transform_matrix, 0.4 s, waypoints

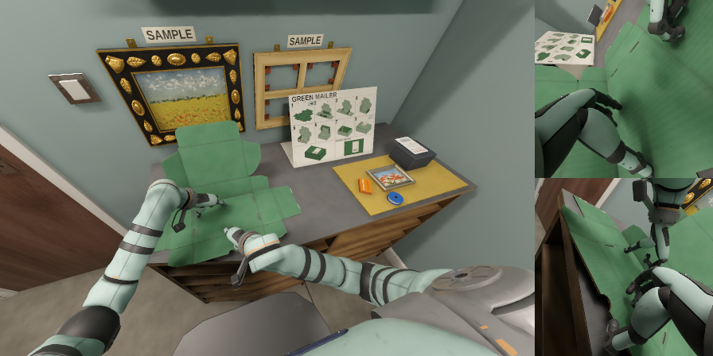R 340 -11 12, 13 5 -99, 91 40 14, 30, tips 14 10 91, 13 67 92, 5 36 62. L 489 46 11, 18 4 -98, -24 97 -1, 60, tips 11 10 103, 13 -89 104, 6 -37 63. Base. Head -18 44. Camera 102 -25 564, 64 -22 -74, -31 -95 2
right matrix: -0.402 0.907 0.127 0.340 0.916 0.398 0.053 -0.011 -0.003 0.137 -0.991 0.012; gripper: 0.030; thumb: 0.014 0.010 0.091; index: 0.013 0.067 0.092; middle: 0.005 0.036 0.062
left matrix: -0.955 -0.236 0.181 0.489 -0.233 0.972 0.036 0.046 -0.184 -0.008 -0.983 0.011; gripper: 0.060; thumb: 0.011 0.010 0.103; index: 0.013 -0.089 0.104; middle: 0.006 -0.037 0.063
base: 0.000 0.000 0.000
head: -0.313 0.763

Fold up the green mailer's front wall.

right matrix: -0.403 0.906 0.126 0.361 0.915 0.400 0.052 -0.012 -0.003 0.136 -0.991 0.040; gripper: 0.017; thumb: 0.012 0.013 0.090; middle: 0.006 0.036 0.062
left matrix: -0.959 -0.227 0.169 0.488 -0.224 0.974 0.035 0.048 -0.173 -0.005 -0.985 -0.006; gripper: 0.046; thumb: 0.017 -0.001 0.105; index: 0.019 -0.074 0.108; middle: 0.005 -0.037 0.063
